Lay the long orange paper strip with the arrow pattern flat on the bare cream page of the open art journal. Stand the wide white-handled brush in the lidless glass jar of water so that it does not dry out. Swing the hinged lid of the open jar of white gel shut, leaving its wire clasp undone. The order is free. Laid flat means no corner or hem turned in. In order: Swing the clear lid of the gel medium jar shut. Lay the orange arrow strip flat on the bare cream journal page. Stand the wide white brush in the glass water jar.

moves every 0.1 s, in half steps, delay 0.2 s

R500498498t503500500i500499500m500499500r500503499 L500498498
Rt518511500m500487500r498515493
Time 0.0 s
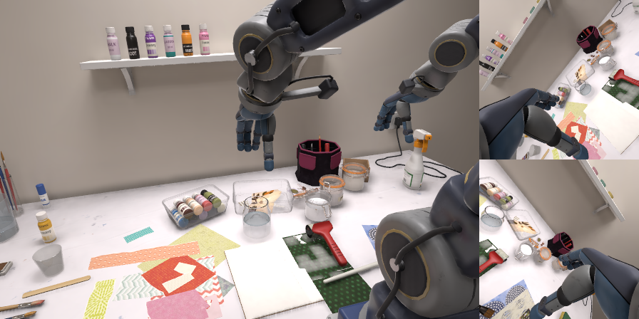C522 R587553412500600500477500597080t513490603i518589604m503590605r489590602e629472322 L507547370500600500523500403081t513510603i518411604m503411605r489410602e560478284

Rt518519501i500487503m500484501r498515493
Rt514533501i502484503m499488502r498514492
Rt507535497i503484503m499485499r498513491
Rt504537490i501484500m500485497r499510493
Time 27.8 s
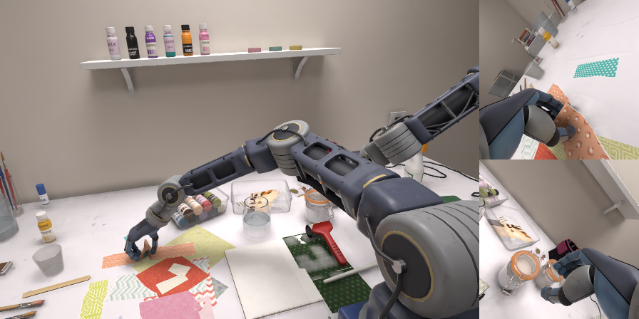C522 R571595438489596524478474594035t512515605i518563605m503563605r490564602e655516407 L427634413499600500598501517025t512479604i518444604m503441604r490444602e529557404

Lt501495499r500503500
Lt501498500i500501500
Lr500502500
L501492496t501495499i500502500m500502500
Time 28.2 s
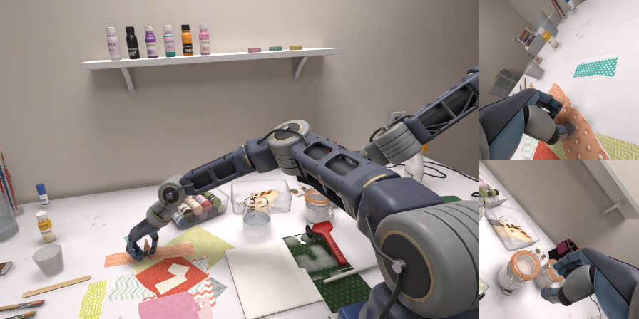C522 R571595438489596524478474594035t512515605i518563605m503563605r490564602e655516407 L427634413499600500598501517018t513476603i518447604m503444604r490448602e529557404

L501476496t501494499i500503500
L500458498t500494499i500504500m500502500r500501500
L500450498t500497500m500502500r500502500
L500436498t500500501i500501500r500503500
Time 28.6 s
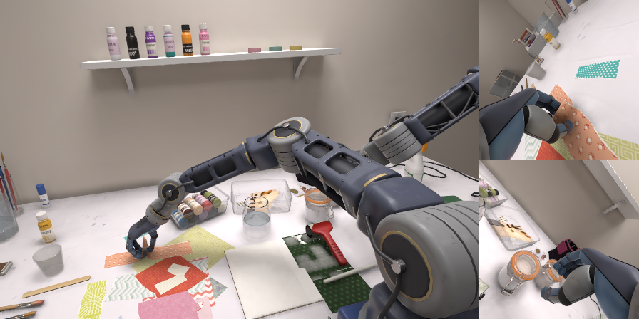C522 R571595438489596524478474594035t512515605i518563605m503563605r490564602e655516407 L427630413499600500598501517011t513472603i518449604m503446604r490449602e529554404

L500422498t500502501
L500412500t500502501m500501501r500502500e511458496
L500412498t500502501r500502500e511462496
L500412498
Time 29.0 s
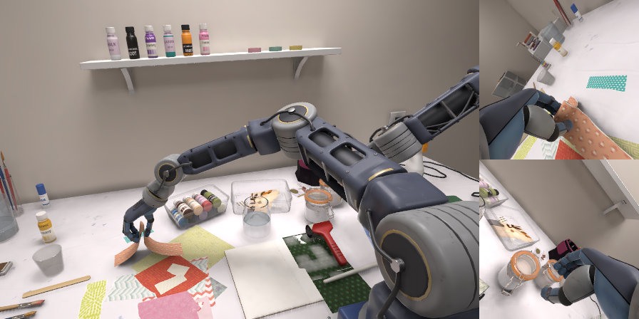C522 R571595438489596524478474594035t512515605i518563605m503563605r490564602e655516407 L427614413499600500598501517011t513472604i518450604m503447605r490452602e531545404

L500412498i500500501m500501500r500502500
L500422498
L500438498m500501500
L500462500i500501500m500501500r500501500
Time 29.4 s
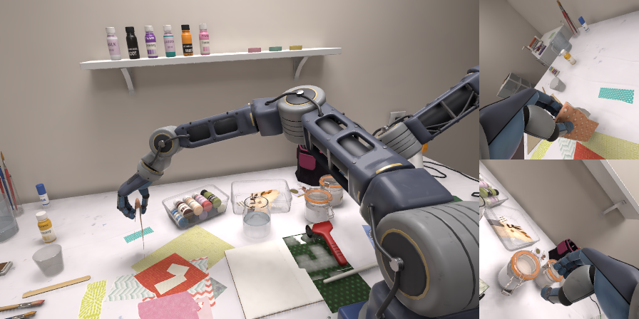C522 R571595438489596524478474594035t512515605i518563605m503563605r490564602e655516407 L427594413499600500598501517012t513474604i518450605m503448605r490454602e533536402

L500484500m500501500r500501500
L500496498i500501500
Lm500501500r500501500
Li500501500
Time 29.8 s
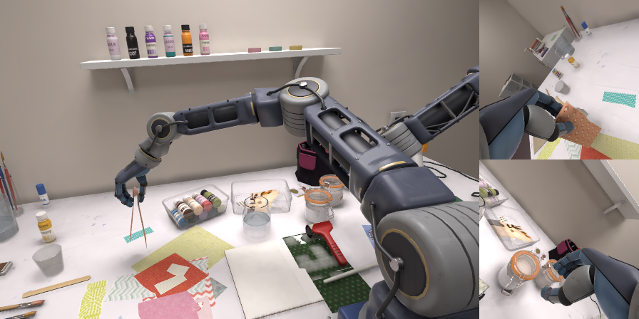C522 R571595438489596524478474594035t512515605i518563605m503563605r490564602e655516407 L427591413499600500598501517011t513474604i518451605m503449605r490455602e533533401

hold
Lt500499500
Lr500501500
Li500501500
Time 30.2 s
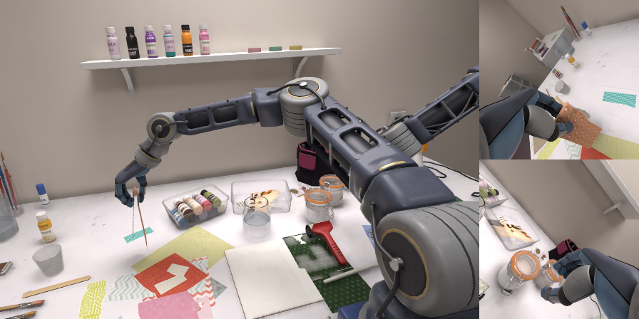C522 R571595438489596524478474594035t512515605i518563605m503563605r490564602e655516407 L427591413499600500598501517010t513474604i518451605m503450605r490456602e533533401

Lm500501500
hold
Lt500499500
Lr500501500
